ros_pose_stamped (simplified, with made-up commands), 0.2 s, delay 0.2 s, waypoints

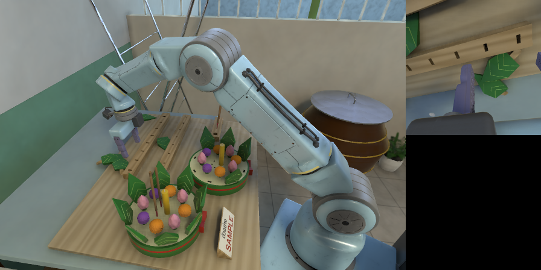R 646 65 109, -12 -8 -99, -34 94 -3, 66. Base. Camera 121 448 547, 47 -68 -56, -82 -57 1
pose: {position: {x: 0.6463, y: 0.0654, z: 0.1094}, orientation: {x: 0.171, y: -0.983, z: 0.027, w: 0.067}}
gripper: {position: 0.0664}
base: {forward: 0.0000, left: 0.0000, turn_left: 0.000}

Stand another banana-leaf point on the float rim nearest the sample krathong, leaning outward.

pose: {position: {x: 0.6762, y: 0.0869, z: 0.0601}, orientation: {x: 0.056, y: -0.997, z: -0.017, w: 0.055}}
